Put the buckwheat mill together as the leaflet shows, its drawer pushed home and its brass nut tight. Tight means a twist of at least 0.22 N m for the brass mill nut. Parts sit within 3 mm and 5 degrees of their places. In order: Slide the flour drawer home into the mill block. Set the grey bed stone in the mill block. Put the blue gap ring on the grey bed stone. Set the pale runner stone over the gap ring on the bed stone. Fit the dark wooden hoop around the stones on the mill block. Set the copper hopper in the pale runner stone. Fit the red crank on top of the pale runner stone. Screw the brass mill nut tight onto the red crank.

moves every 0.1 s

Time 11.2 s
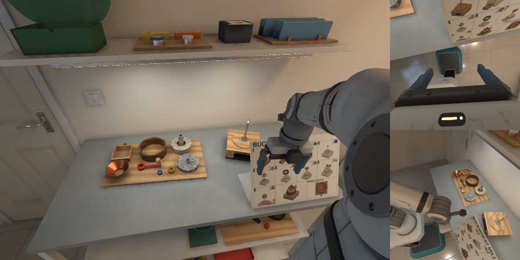C538 R566614343500600500600500504110e536519262

hold
R500497500
R500490500e500491500
R500482500e500482500
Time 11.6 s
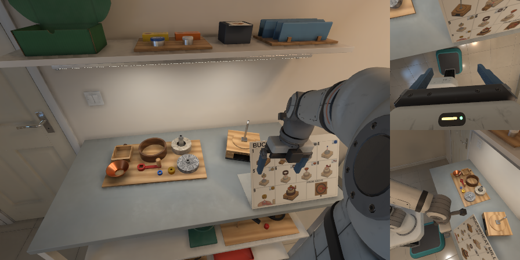C538 R566614343500600500600500504110e536520262

R500479500e500477501
R500483500e500481501
R500490500e500488501
hold
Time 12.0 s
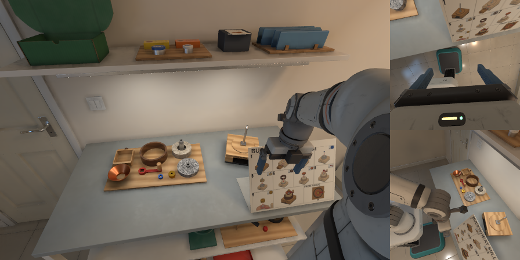C538 R566615343500600500600500504110e536519262

R500500500
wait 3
B500500502
B500500507
B500500515
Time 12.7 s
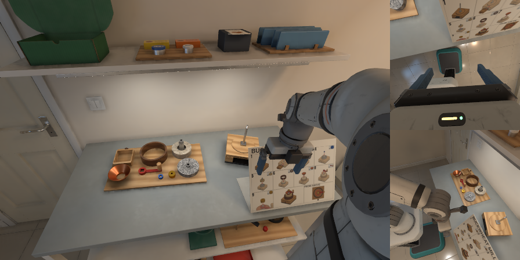C538 R566614343500600500600500504110e536519262

B500500525
B500500534
R499500500 B500500542
B500500552
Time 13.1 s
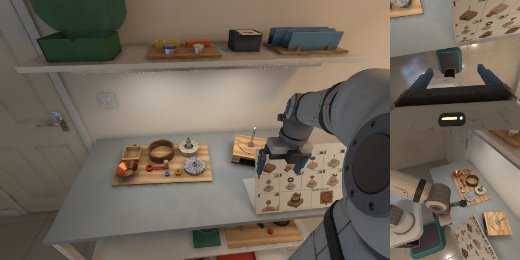C538 R566614343500600500600500504110e536519262

B500500562
B501500570
R500500500 B502501580
B501500587
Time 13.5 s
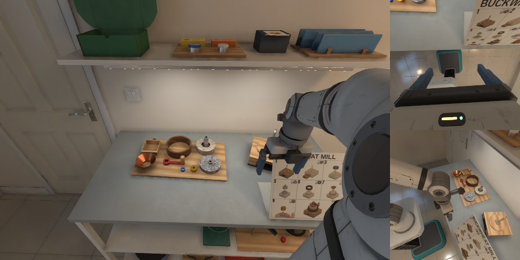C538 R566614343500600500600500504110e537519262

R499500501 B499500592
B501501599
R499500500 B502502605
B500500609
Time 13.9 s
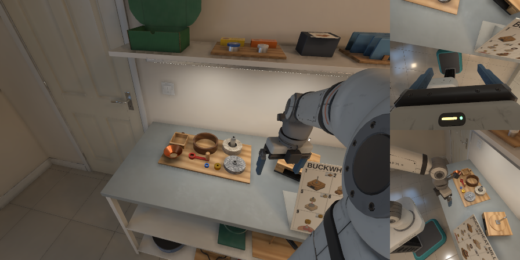C538 R566615342500600500600500504110e538519261

R502500498500499500500 B498499611
B500503611
B500503615
B497499614
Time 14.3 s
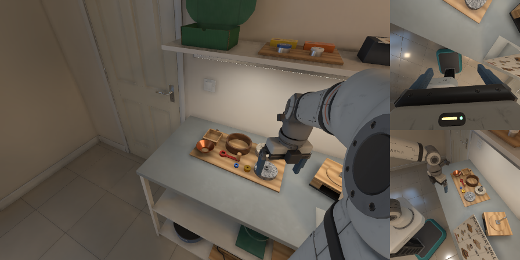C538 R567615342500600500600500505110e538519260

B500502618
R501499499 B504507612
B500502606
B497498603
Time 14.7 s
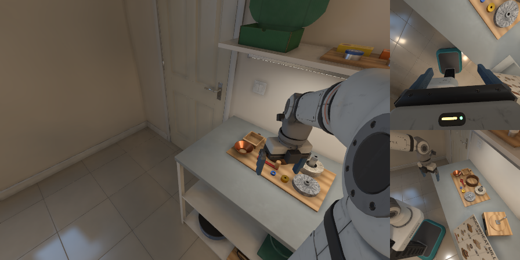C538 R566615343500600500600500505110e537519261

B499504600
B499507601
B497501598
B499503602
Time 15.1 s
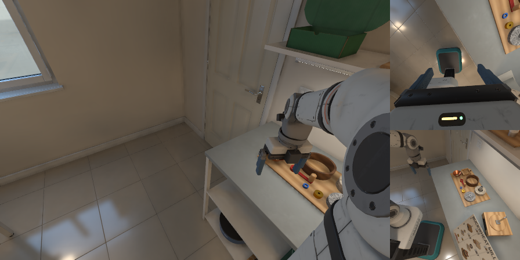C538 R565614343500600501600500505110e535519264

B503509591
B501505585
R501500500 B498500577
B498504576
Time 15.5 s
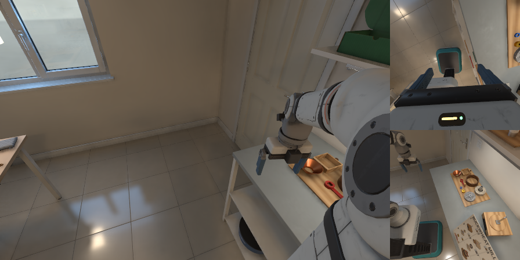C537 R565614343499600501600501505110e534520264

B498507572
B496504571
B497504569
B499508559
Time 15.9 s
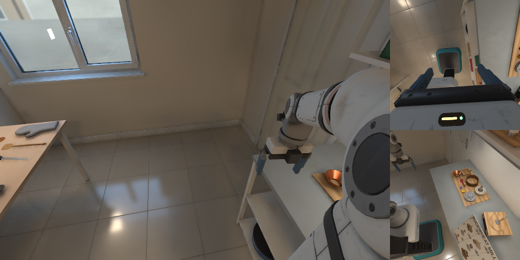C538 R565614343499600501600501505110e535519263

B499507553
R499501501500501500500 B497505546
B498506539
B499507532
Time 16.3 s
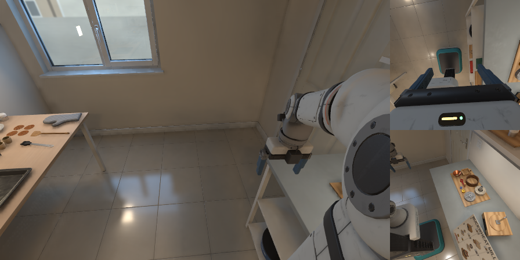C538 R566614343500600501600500504110e536519262

B499506524
B499506516
R504499498 B504507511
B513507511
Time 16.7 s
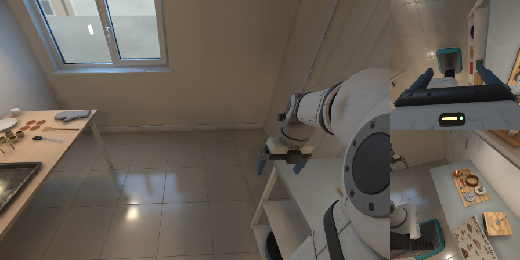C538 R566614343500600501600500504110e536519262

B524506509
B534505505
B541504503
B545504504
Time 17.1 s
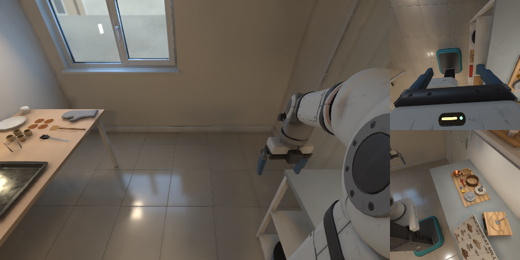C538 R566614343500600501600500504110e536519260

B546503506
B543503507
B538503507
B531503505
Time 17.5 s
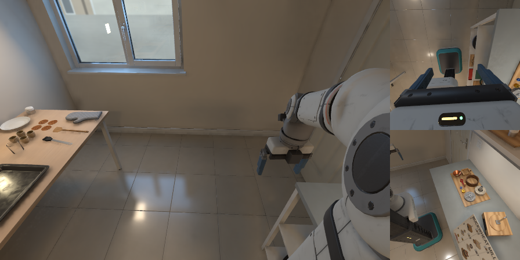C538 R566614343500600500600500504110e536519260

B520504500
B509504496
B503504492
B501504486
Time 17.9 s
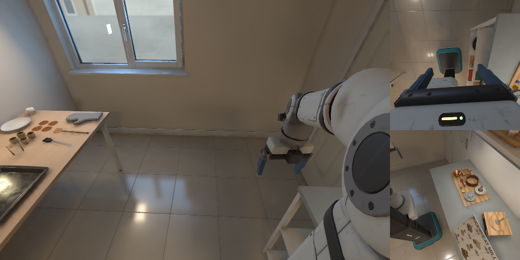C538 R566614343500600501600500504110e536519263

B500504478
B499504470
B499504461
B500504452
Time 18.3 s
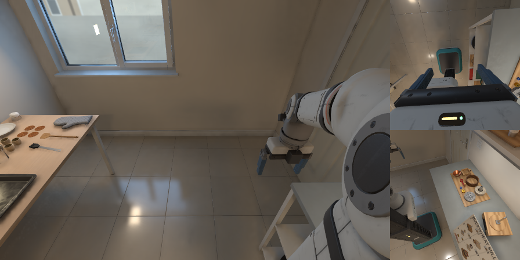C538 R566614343500600501600500504110e536519262

B500503444
B500504433
R501500499 B500504424
B500503415
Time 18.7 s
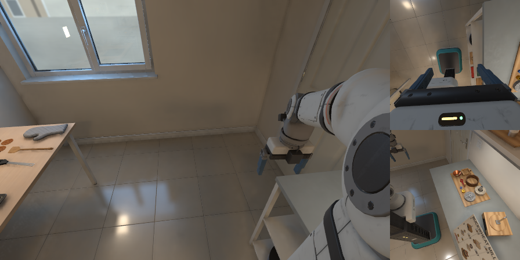C538 R567614343500600501600500504110e536519262

B501503406
B500504399
B500503392
B501501388
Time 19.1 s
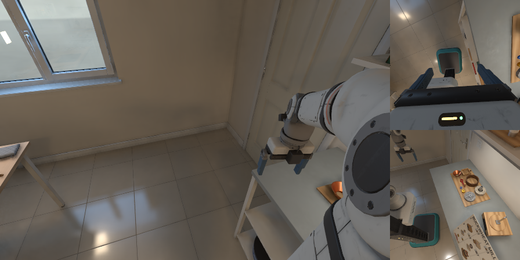C538 R567614343500600501600500504110e536519262

R503501502 B501502383
R501500500500501500500 B499504380
R497498496 B501501379
B503499380
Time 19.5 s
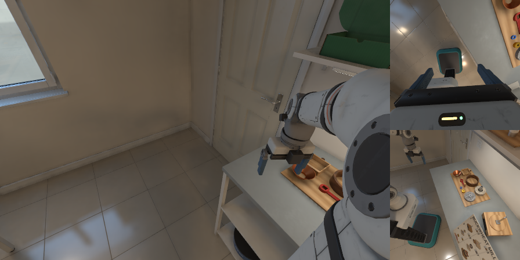C538 R567614343500600501600500503110e536519262

B500502379
B499504379
B503498388
B502497388
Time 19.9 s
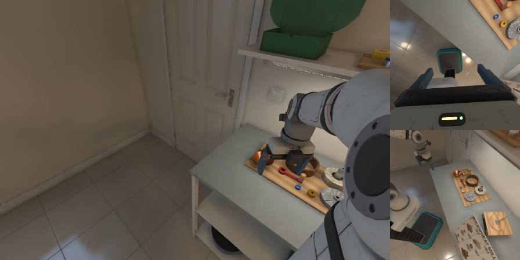C538 R567615342500600501600500503110e535519261

B498503393
B500501397
B502494406
B499498404
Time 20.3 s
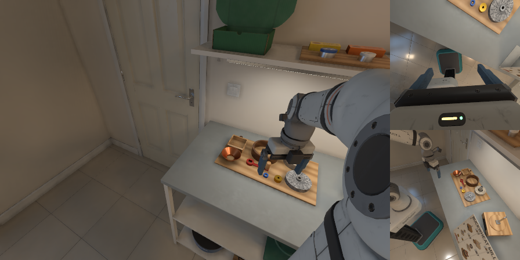C538 R566616342499600500600501503110e534519260

B498501406
B501495416
B503493420
B501497425
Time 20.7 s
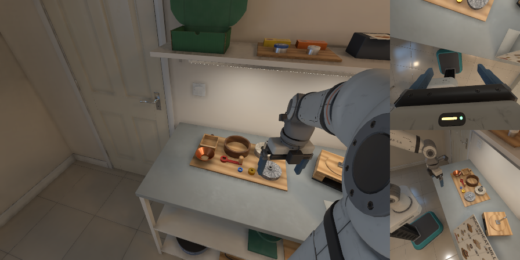C538 R566616342499600500600501503110e534519260

B502497427
R496498497 B504493437
B501495445
R500501501499499500500 B499497453
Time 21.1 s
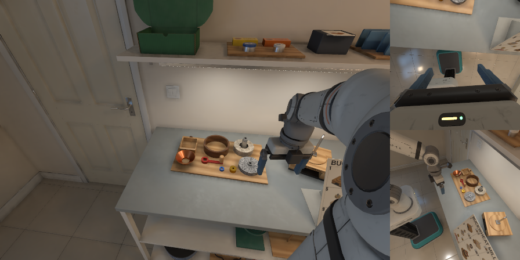C538 R566615342499600500600501503110e535519261

B499495461
B499494469
B498494475
R498499499 B499494482
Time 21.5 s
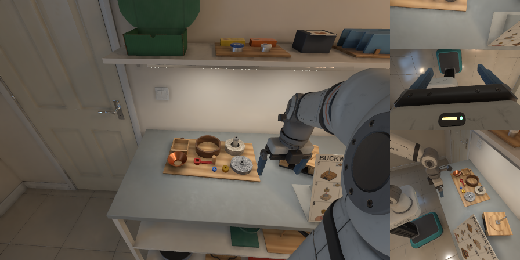C538 R567615342500600500600500504110e536519262

B504494485
R501500502 B515493482
B526494479
B534495481
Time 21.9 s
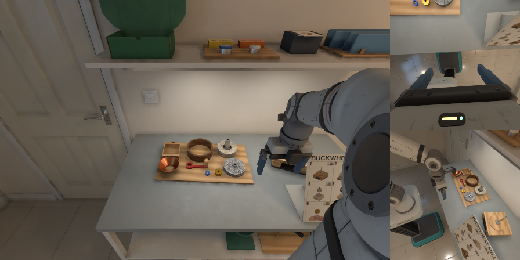C538 R566614343500600500600500504110e536519260

R499501501 B536496483
B532497484
B522497489
hold
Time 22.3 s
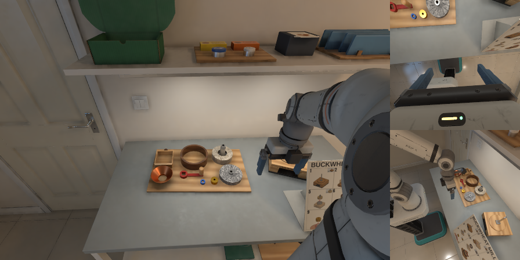C538 R566615342500600500600500504110e536519261

hold
hold
hold
hold
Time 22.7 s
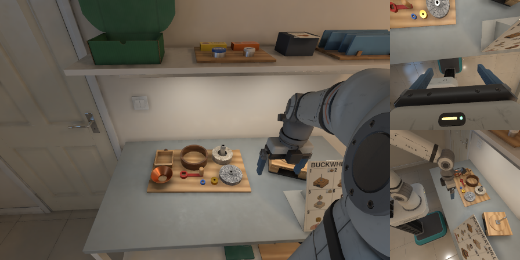C538 R566615343500600500600500504110e536519262

hold
R500499499
hold
hold
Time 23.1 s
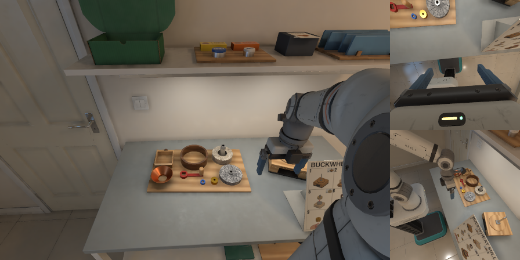C538 R566614343500600500600500504110e536519262

hold
R484509515500500502497 B500500500
R468518531500500504494
R460523539500500504500
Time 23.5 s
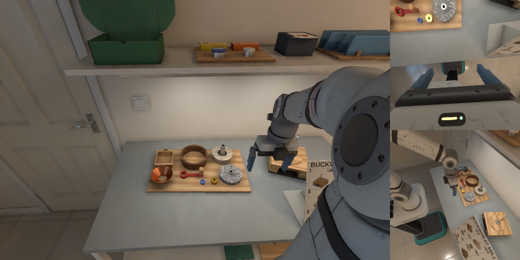C538 R558619351497600500600503504104e538519268

R461522539501500504493
R460521537501500505500
R460522537501500505497
R460522539501500505500
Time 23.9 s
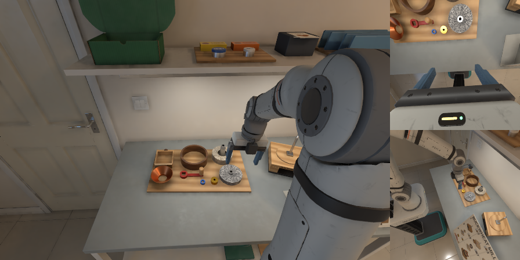C538 R541628366491600500600509504098e539521284

R460522539501500505497
R460522538501500505500
R460522538501500505497
R460521538501500505500
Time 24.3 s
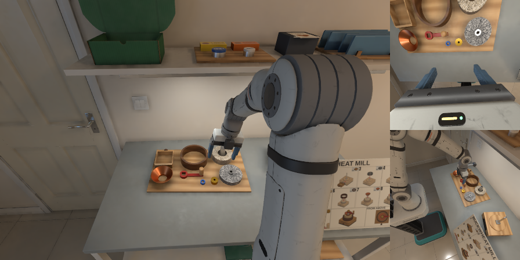C538 R525638382485599500599515504092e537527302

R460521538501500505497
R461522538501501505500
R460522538501501505497
R460522538501500505500
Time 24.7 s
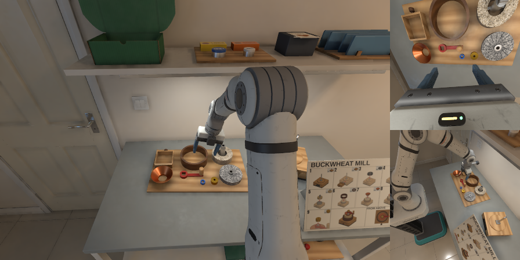C538 R508647397478598501598522503086e531536318

R460521538501500505497
R461521539501500505500
R460521539501500505497
R460522538501500505500
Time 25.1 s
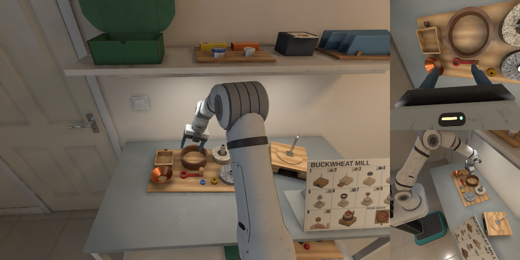C538 R492656413472596501596528503080e525548333

R460522538501500505497
R460522538502500505500
R460521538502501505497
R460521538501501505500
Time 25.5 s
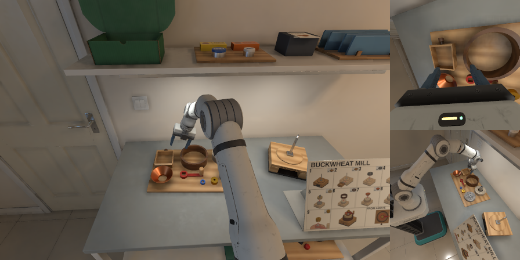C538 R475665429466594502594534503074e517565345

R461521539501500505496
R461522539501500505500
R463521537501500505500
R476513523
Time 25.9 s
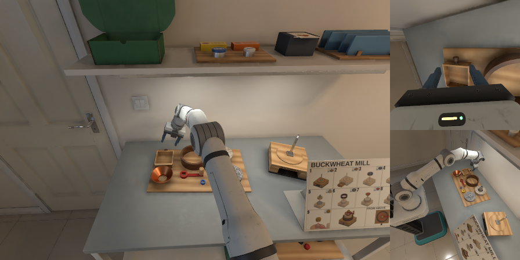C538 R460674443460592502592540503070e510590356

R491505509501500502500
R499498501
hold
R499501501500500500483
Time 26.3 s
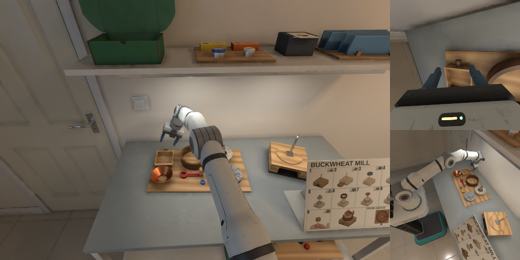C538 R459674444459591503591541504070e509595357

R499509500
R498517499500501500468
R497524500
R495524501
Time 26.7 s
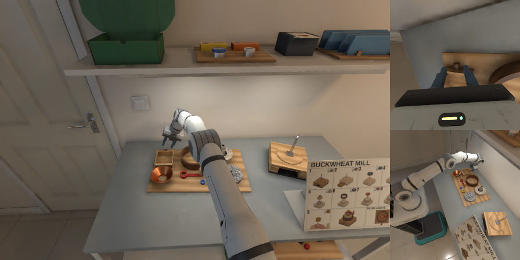C538 R458681444459591503591541503038e509599358

R493524500
R492522500501500500500
R492519501
R494513501
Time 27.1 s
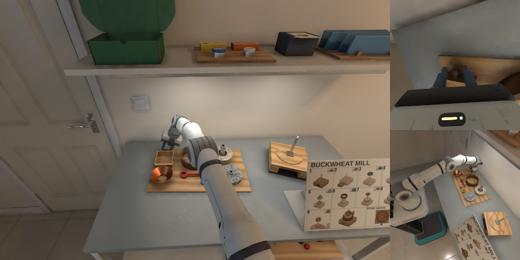C538 R455690445459591503591541503037e507607358

R497507500
hold
hold
R499500500500500500463
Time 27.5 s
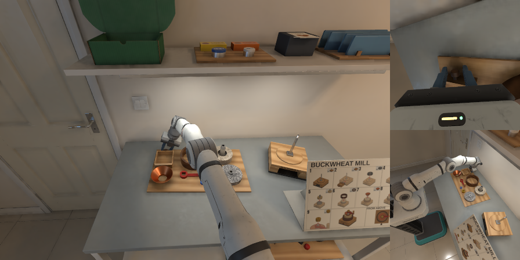C538 R454691445459591504591540503037e506609359

hold
hold
hold
hold
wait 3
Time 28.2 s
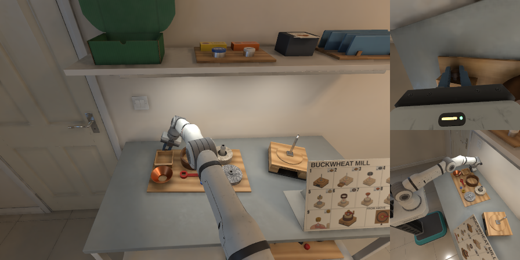C538 R454691445460591503591540503021e506609358

R500493500
R500485500
R500474499
R502467497499499500500
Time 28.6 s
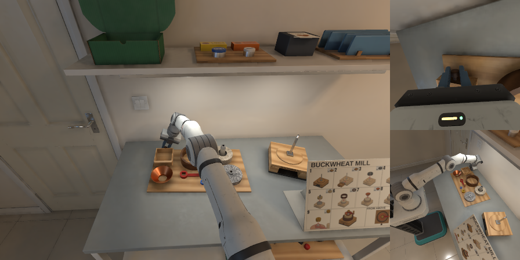C538 R454684445459591504591541503021e506605358

R507467490499492500500
R513472483500485500500
R517475478500481501500
R518475477499480500500
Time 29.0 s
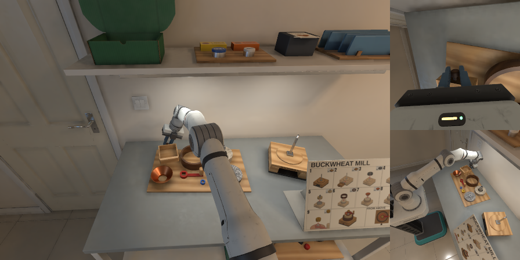C538 R460672438459591495588541523021e509592356

R518475478499481500500
R517476478499481500500
R519478478499481500500
R521480479499480499500
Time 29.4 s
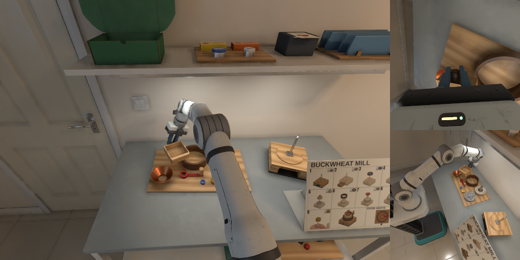C538 R467663429462591484579541546021e513581353

R523483481500480499500
R524485482500481500500
R526487483499481500500
R528488484499481500500
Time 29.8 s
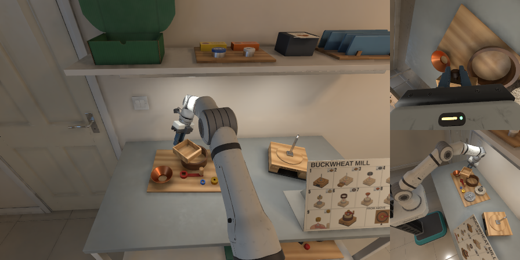C538 R477657422468591474563541566021e516575351

R530492485499481499500
R531494485500481500500
R533497486500480500500
R534497488499480499500
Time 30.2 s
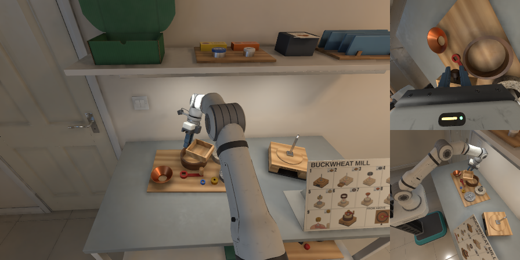C538 R491655416476591467542541581021e521570349

R535499489499481499500
R535500489500481499500
R536499488500481500500
R535498488500481500500
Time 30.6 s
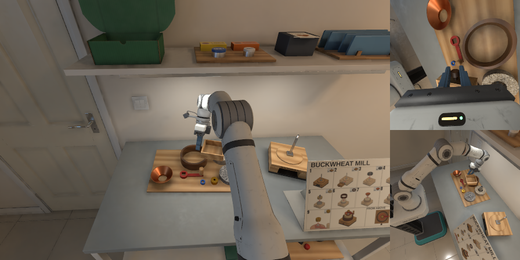C538 R505655411487591461518541590021e525567348

R536499489500481499500
R536500490500481499500
R535499490500481499500
R535500489499481499500
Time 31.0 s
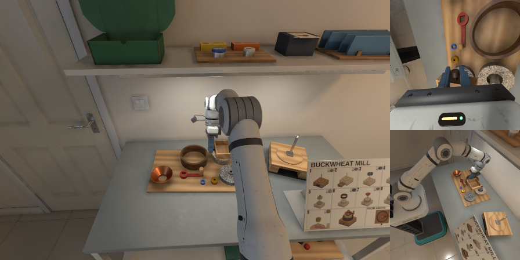C538 R520655407498591459493540591021e529563346

R535501490500481499500
R534503493500481500500
R533506495500481500500
R531509496500480499500
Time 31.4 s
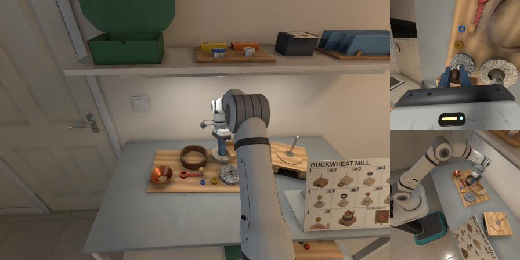C538 R534657404509591460468541585021e533561345

R530511497500480499500
R529512498500481499500
R529515500500481500500
R528517503500481500500
